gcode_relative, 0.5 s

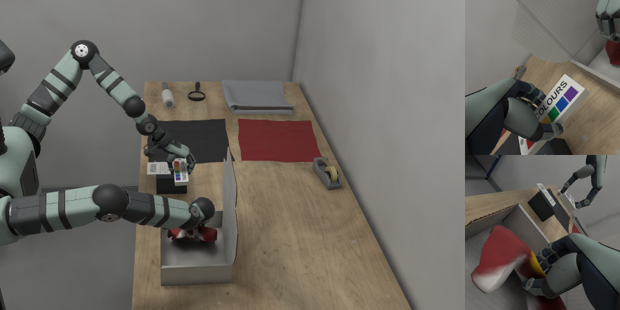R 581 39 967, 1 12 -99, -1 99 12, 23, tips 12 10 105, 18 46 104, 2 45 106, -11 41 102. L 540 237 1041, 6 0 -100, -100 0 -6, 40, tips 12 -12 105, 18 -65 105, 4 -64 105, -11 -64 103. Base. Camera 512 -1182 2041, 12 83 -55, 99 -10 6

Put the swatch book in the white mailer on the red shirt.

T1 G91 G1 X1.2 Y-5.2 Z-8.1 A-4.5 B0.3 C0.2 S25.9
T1 M100 (thumb) 1.1 -20.5 3.2
T1 M100 (index) 0.2 6.8 2.4
T1 M100 (middle) 0.4 14.2 7.6
T1 M100 (ring) -0.7 3.9 1.1
T2 G91 G1 X1.2 Y0.7 Z-0.8 A0.0 B0.0 C0.0 S24.8
M100 (base) 0.0 -0.1 0.0
